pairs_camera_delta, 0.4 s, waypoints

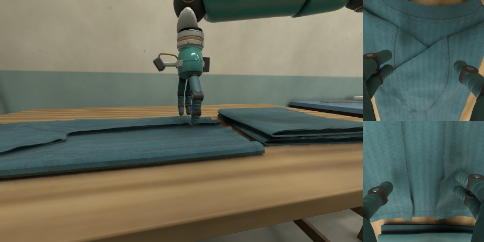R 20 -19 319, 0 96 27, -19 -26 95, 87, tips 0 -53 145, 12 51 147, -12 51 147. L -461 -23 220, 0 97 26, -18 -25 95, 87, tips 0 52 146, 12 -51 146, -12 -51 147. Base. Head 0 15. Camera 116, 0 -97 -26

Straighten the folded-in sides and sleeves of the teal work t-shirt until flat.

R: position x=+0 y=+11 z=+4 grip=+1 thumb thumb_x=+0 thumb_y=-1 thumb_z=+0 index index_x=+0 index_y=+0 index_z=+0 middle middle_x=+0 middle_y=+0 middle_z=+0 | L: position x=+9 y=+28 z=+10 grip=+1 thumb thumb_x=+0 thumb_y=+1 thumb_z=+0 index index_x=+0 index_y=+0 index_z=+0 middle middle_x=+0 middle_y=+0 middle_z=+0 | head pan=-0.1 tilt=+0.0
